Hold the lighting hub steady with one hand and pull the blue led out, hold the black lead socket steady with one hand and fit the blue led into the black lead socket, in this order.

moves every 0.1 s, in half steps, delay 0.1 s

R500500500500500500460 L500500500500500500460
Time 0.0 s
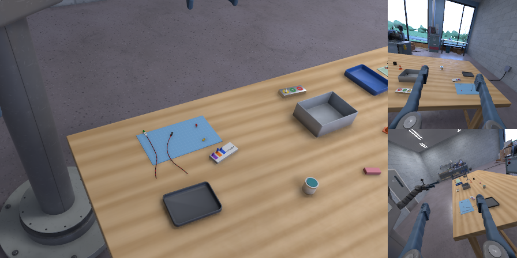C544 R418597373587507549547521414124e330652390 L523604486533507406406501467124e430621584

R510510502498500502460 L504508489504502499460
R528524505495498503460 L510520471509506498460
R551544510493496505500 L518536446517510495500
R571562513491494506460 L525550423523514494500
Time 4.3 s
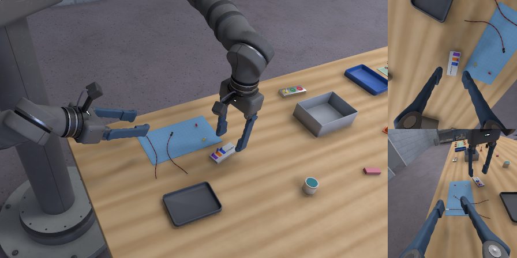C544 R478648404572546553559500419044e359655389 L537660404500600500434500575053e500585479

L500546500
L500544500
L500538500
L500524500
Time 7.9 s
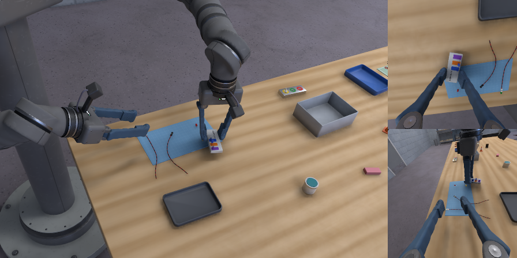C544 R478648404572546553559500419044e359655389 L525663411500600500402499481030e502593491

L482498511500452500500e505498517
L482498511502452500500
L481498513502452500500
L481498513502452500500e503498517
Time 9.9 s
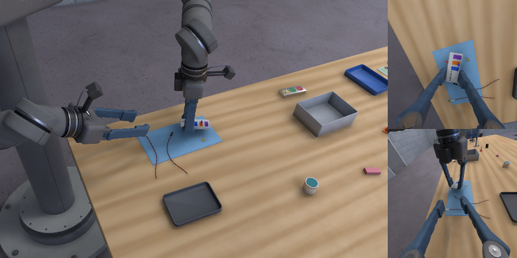C544 R478648404572546553559500419044e359655389 L509663421500600500508500400030e503596504

L480502510500452502500e502498513
L481500513500452500500
L481500513500452502500
L481500513502454500500e498508512
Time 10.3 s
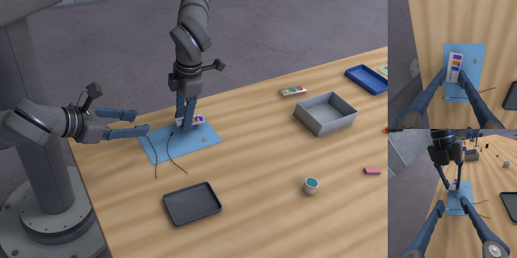C544 R478648404572546553559500419044e359655389 L506663423500600500536500407030e503596507

L482502511502454500500e500500510
L484502509500458500500e500500508
L488514508500468500500
L491524504500480500500
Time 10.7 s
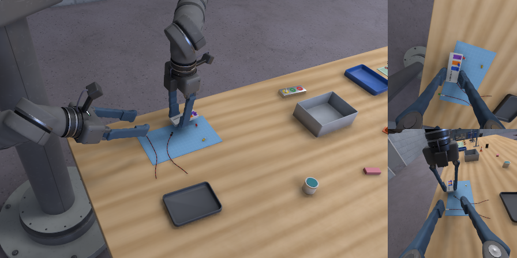C544 R478648404572546553559500419044e359655389 L503663425500600500558500418030e503597508

L495524503
hold
hold
hold
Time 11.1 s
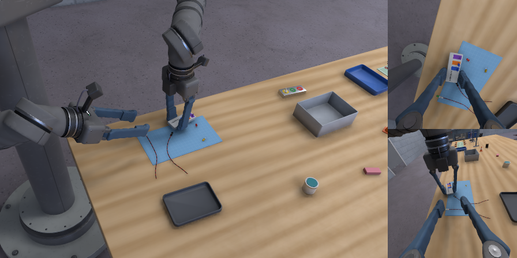C544 R478648404572546553559500419044e359655389 L502667426500600500565500424030e502600509

L500506500
L500512500
L500512500
hold
L500502500
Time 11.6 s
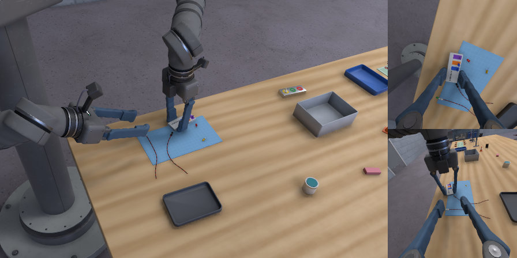C544 R478648404572546553559500419044e359655389 L502668426500600500565500424030e502600509

hold
hold
L500502500500500500513
hold
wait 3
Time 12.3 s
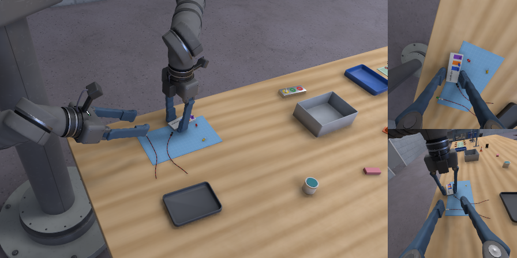C544 R478648404572546553559500419044e359655389 L502668426500600500565500424043e502600509

hold
R505502505 L500496498
R516506513500498500500 L500484498
R530512526 L504470501
R542518536500496500500 L507458503503500496500
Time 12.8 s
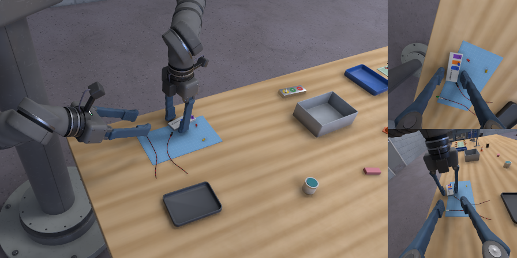C544 R480649405571546553560500420044e360655389 L502667426500600500564500424043e502600509

R550522546500496500500 L519456510508500489470
R555524551500496500500 L530464516516500481500e519440477
R559526554500496500500e542494504 L539474520521500477500e520430469
R561526554500496500500e543492500 L541482520521500477500e517428466
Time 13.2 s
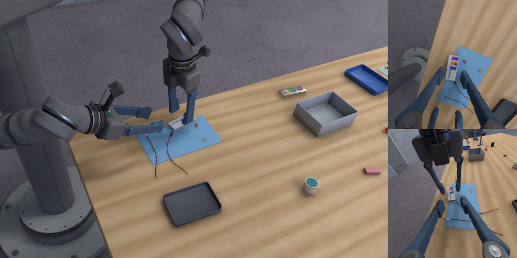C544 R488652413570546555562500421044e366655392 L505660427507600506564500423043e504594508

R559526554500496500500 L535488517518500481500e511440472
R559526556500496500500 L526492513513500484500e508454477
R551528550 L517494509508500489500e505470485
R542536538500498500500
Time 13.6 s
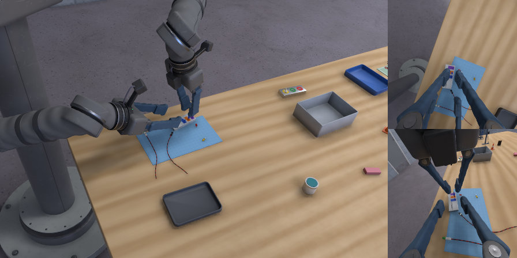C544 R498656422568546557564500423044e374653393 L510658430517597515564500424013e507583503

R526540523 L502498502
R514540513
R505534505
R500524500 L500500500
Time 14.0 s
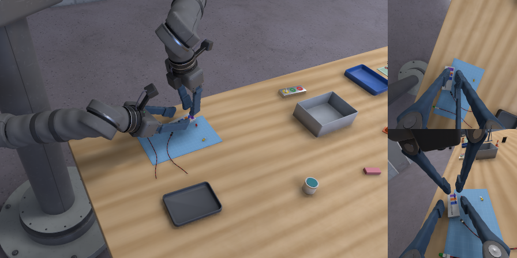C544 R503664427568546558565500424044e378653397 L511658431520597516564500423013e507581502

hold
hold
R500504500500500500500
R500504500500500500478
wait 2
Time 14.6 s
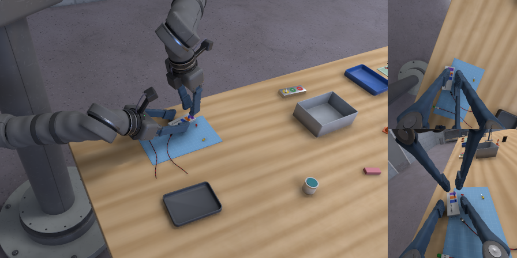C544 R503665427568545558565500424044e378653398 L511658431520597516564500423013e507581502

hold
R498504502
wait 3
L500506500
L502514500
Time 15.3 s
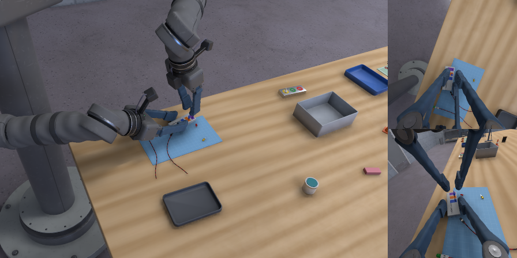C544 R504666427568545558565500424031e378653398 L511658431520597516564500423013e507581502

L502524500502500500500
L502528500e498504491
L502526500e500498492
L502520500e501496494
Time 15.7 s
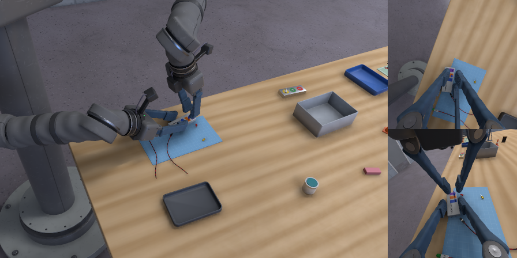C544 R504666427568545558565500424031e378653398 L512661431519597517564501423013e507583501

L502514500e500498498
L500510500
hold
hold
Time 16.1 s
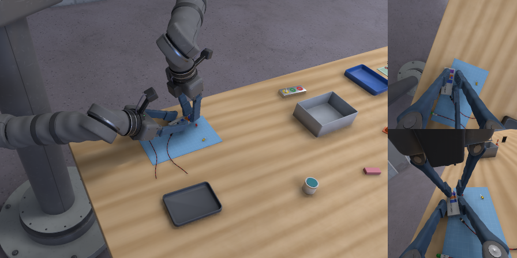C544 R504666427568545558565500424031e378653398 L512664431519597517564501423013e507582501

hold
L500500500500498500486
hold
hold
hold
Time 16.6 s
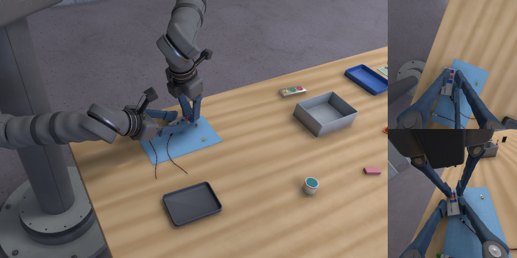C544 R504666427568545558565500424031e378653398 L512664431519597517565501424013e507582501

hold
hold
hold
hold
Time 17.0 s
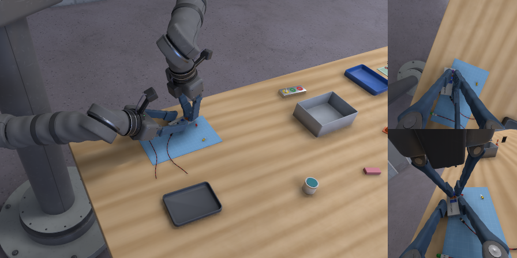C544 R504666427568545557564500424031e378653398 L512664431519597518565501424003e507582500

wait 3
L500498500
L500494500
L500490500
L500486500
L500484500
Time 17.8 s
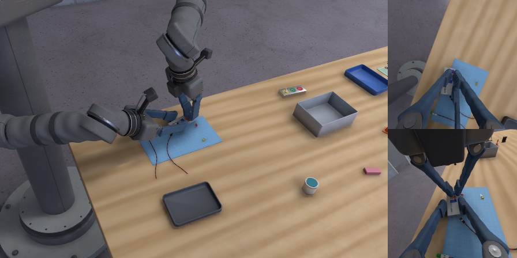C544 R504665427568545558565500424031e378653398 L512663431519597517565501424003e507582501

L500482500
L500482500
L502482500502500500500
L502482500
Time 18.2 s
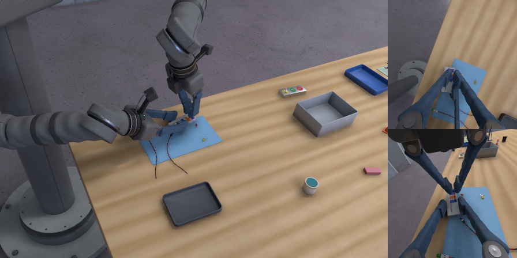C544 R504666427568545558565500424031e378653398 L512660431519597517565501424003e507580501

L500488500
hold
hold
L500500500
hold
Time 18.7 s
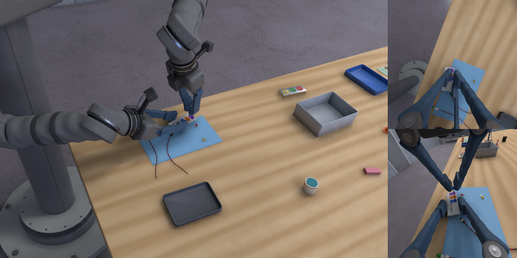C544 R504666427568545558565500424031e378653398 L512658431519596518565501424003e507578501

R498504500500500502513 L502498500498500500500
L504496501494506499500
R498502500 L507494503488512498500
R498492500 L511490504480520496500
R500480500500500500500 L517488507475524493500
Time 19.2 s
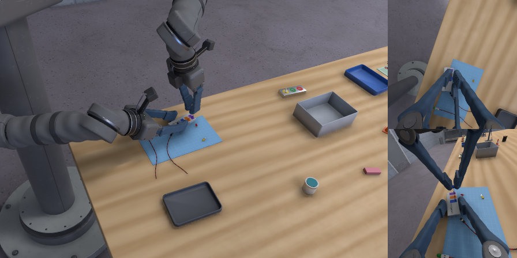C544 R503666427568545558565500424032e378653398 L512658431520597515563499422003e507578503

R502462500 L519484508471528492500
R502448500500498498472 L519482508469530494500
R502440500 L519480508467532494500
R500438498e515490466 L521480508467532494500
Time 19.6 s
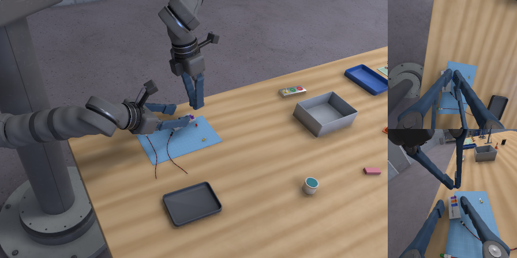C544 R504659427568545558565500424044e379653396 L516655432525597493548481414003e507580517

R500442500e513490466 L521480508465532493500
R500450500 L519480508467532494500
R500462502502500500500 L519480510467532494500
R500474500 L519480510465532491500
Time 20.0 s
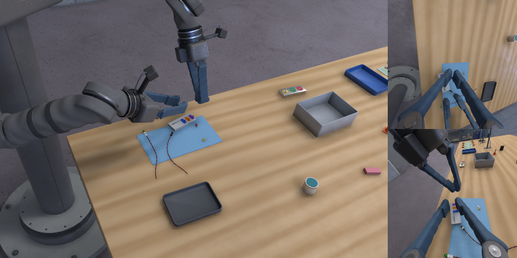C544 R504649427568545558565499424016e381651391 L519651434525592469529462412003e504582535

R500484500 L519480510465532491500
L519480510465534493500
R500498500 L517480507467534494500
L519478510467532494500
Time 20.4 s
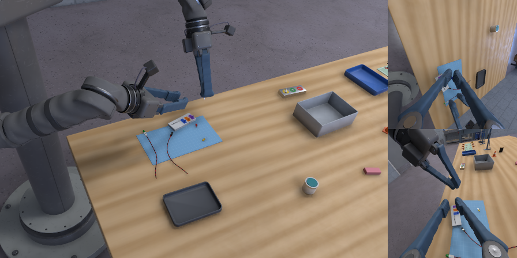C544 R504647427568545558565500424016e382650390 L522648435521582447510444418003e498583550

L519478510467532494500
L519478510467532494500
L515480509469528494500
L515482507472524495500
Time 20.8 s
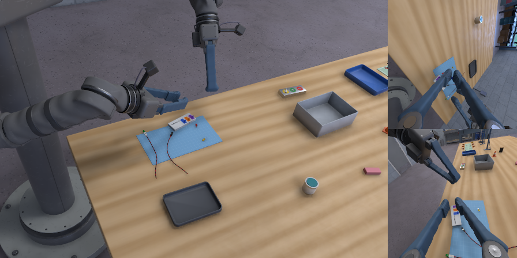C544 R503647427568545558565500424016e382650390 L525644437511570429493429430003e493583560

L511488506480518496500
L509492504486512497500
L504494503492508499500
hold
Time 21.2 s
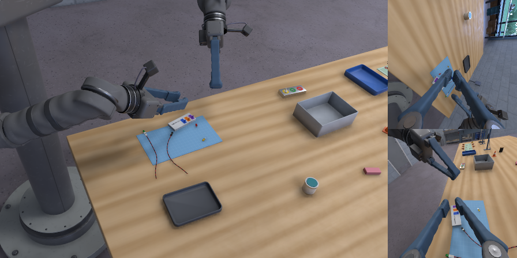C544 R503647427568545558565500424016e382650390 L527642438505561421484422439003e490583564

hold
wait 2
R500500502
R502498509498496500500
R504496523496490501500
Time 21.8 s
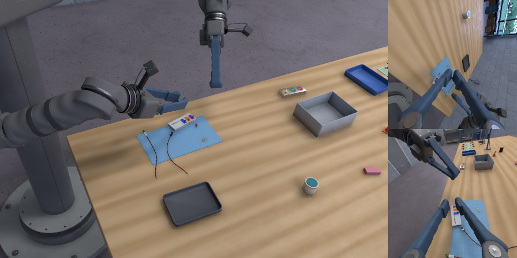C544 R503647427568545558565500424016e382650390 L527642438504560420483422440003e490584564

R505494540491484504500
R504494556486476508500
R502496565480470508500
R499500569475464512500
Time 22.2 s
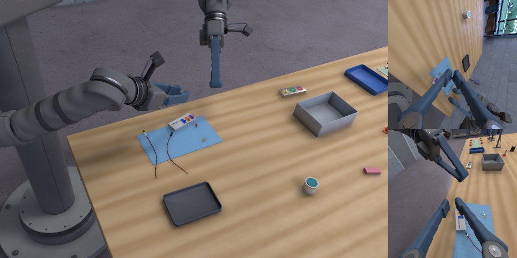C544 R504646434561550562573498431016e387648388 L527642438504560420483422440003e490584564

R494506566469460514500
R488514555464460520500e593422450
R483522537457460522500e593410448
R479528512453464524500e591400450
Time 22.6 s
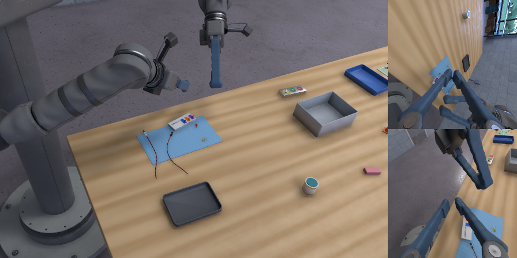C544 R503647445541566563587494451016e401638381 L527642438504560420483422440003e490584564

R478530486448468525500e588394456
R479530459446474526500e581388460
R482524435444480526500e574384465
R487516416445486524500e565386470
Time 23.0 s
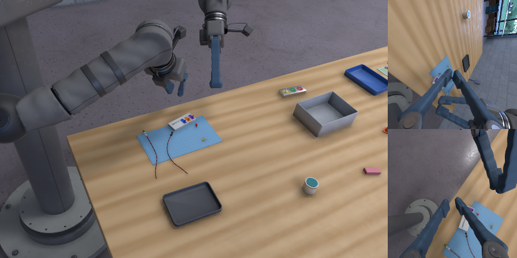C544 R499653443519587545595495469016e416621373 L527642438504560420483422440003e490584564

R492506405447492522500e553390476
R496498402452498519500e544398482
R497490408458502518500
R497486418465504514500
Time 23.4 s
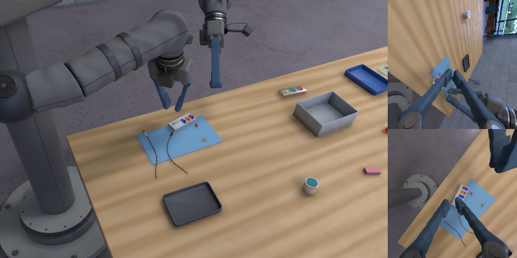C544 R498654427506599516597498475016e426602369 L527642438504560420483422440003e490584564

R498484435473504511500
R500488455482502507500
R501492476
hold
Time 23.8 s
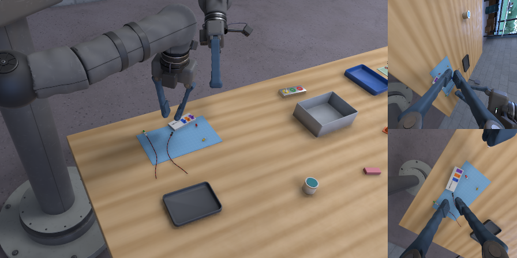C544 R498651416500600501596500473016e429591367 L527642438504560420483422440003e490584564

hold
hold
R500512500
R500524500e500502502
R500542502e500504502
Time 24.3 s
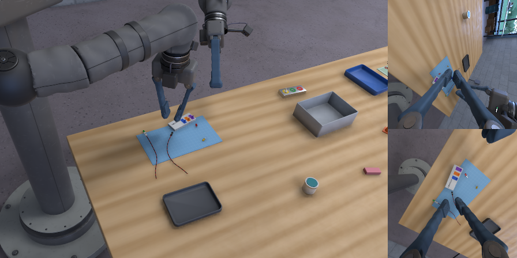C544 R498652415500600500596500473016e430590367 L527642438504560420483422440003e490584564

R502548500e502502502
R500552500e499506504
R500546500498502500500e499510504
R500536500
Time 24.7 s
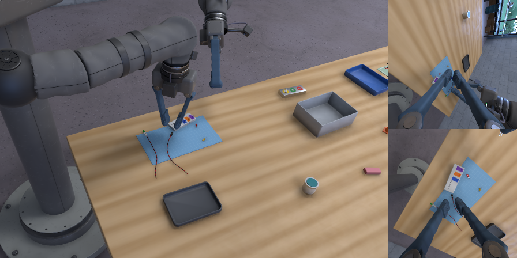C544 R498659415500600500596500473016e430591368 L527642438504560420483422440003e490584564

R500526502
R500516500
hold
hold
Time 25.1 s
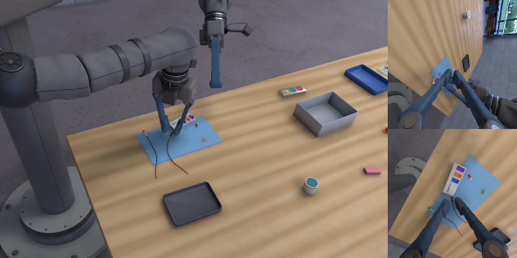C544 R498665416500600499596500472016e430593369 L527642438504560420483422440003e490584564

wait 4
R500506498
R500514498
R499520496502500500500
R498522498
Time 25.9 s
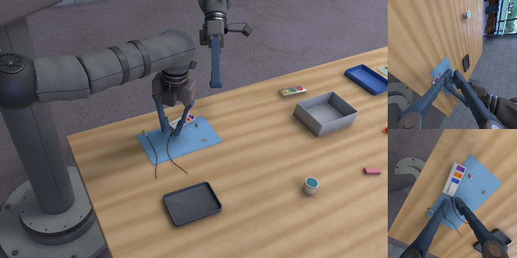C544 R498666415500600499596500472016e429594369 L527642438504560420483422440003e490584564

R498518498502502498500
R500514498
hold
R500508500
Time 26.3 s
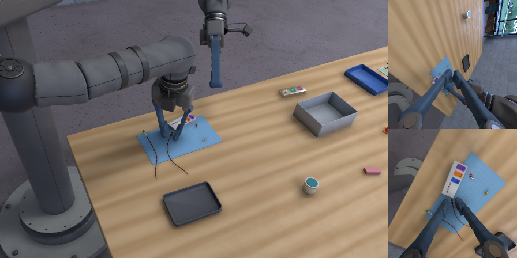C544 R498669415500600500596500472016e429596368 L527642438504560420483422440003e490584564

R500508500500500500492
R500508500500500500492
R500508500500500500492
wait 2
R500506500500500500492
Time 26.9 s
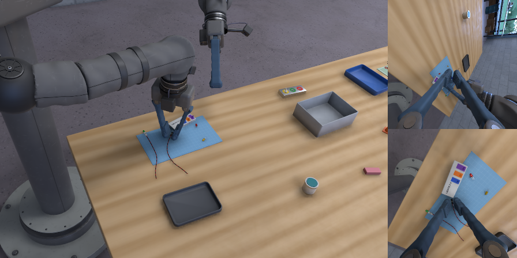C544 R498669415500600501596500472007e429596368 L527642438504560420483422440003e490584564

hold
hold
hold
hold
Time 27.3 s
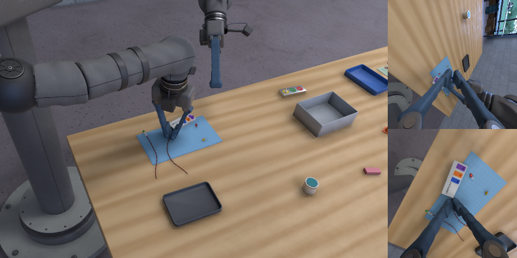C544 R498669415500600500596500472000e429596369 L527642438504560420483422440003e490584564

R500504500
R500496500
R500488500
R502480500
R502478502
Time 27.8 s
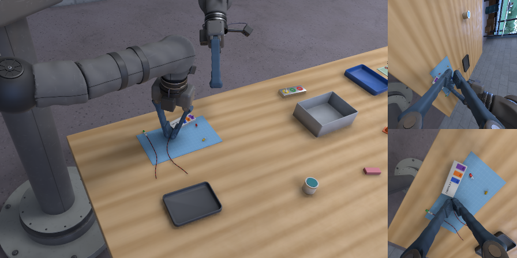C544 R498668415500600500596500472000e429595368 L527642438504560420483422440003e490584564

R506484509
R511492516
R512500514
R507506507
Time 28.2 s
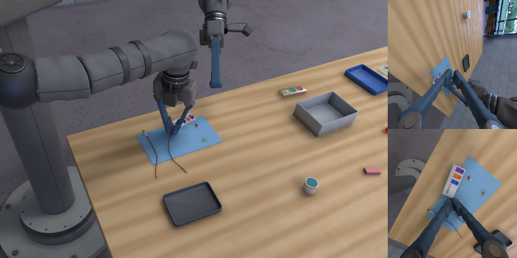C544 R499665417500600501596500472000e430594369 L527642438504560420483422440003e490584564

hold
R500506500500500500510
R500502500500500500504
hold
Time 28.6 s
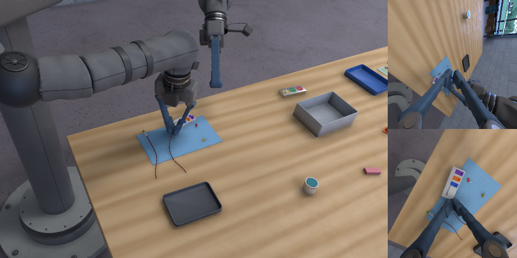C544 R500666417500600500596500472000e430594370 L527642438504560420483422440003e490584564

hold
hold
hold
hold
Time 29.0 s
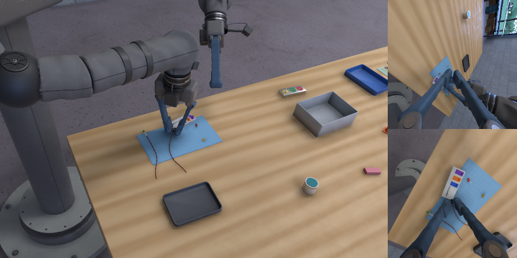C544 R499666417500600500596500472010e430594371 L527642438504560420483422440003e490584564

hold
hold
hold
R497498493509502496500
R496498487516502493500
